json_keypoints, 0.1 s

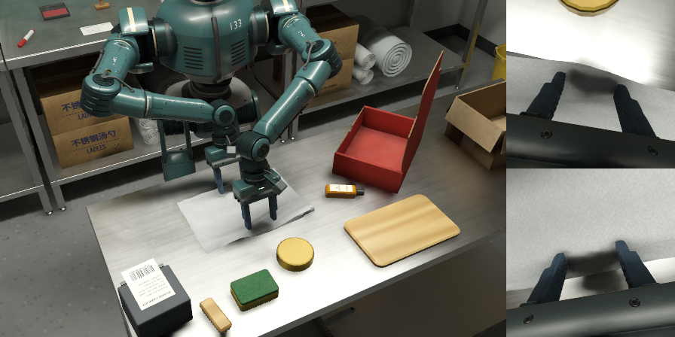R 415 -26 21, 29 5 -95, 20 -98 1, 60. L 571 9 34, 20 4 -98, 21 -98 0, 60. Base. Camera 1450 -253 994, -73 20 -65, 26 96 0
{"right": {"points": [379.6, -31.6, 135.4, 407.1, 13.4, 20.5, 422.7, -64.7, 21.3]}, "left": {"points": [547.2, 4.1, 151.5, 579.4, -29.9, 33.9, 562.2, 48.6, 33.9]}, "base": [0.0, 0.0, 0.000]}

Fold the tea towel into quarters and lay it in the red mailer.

{"right": {"points": [380.1, -32.6, 134.3, 406.9, 12.8, 19.4, 422.4, -65.3, 19.8]}, "left": {"points": [546.8, 4.2, 150.8, 579.1, -29.8, 33.3, 562.1, 48.7, 33.3]}}
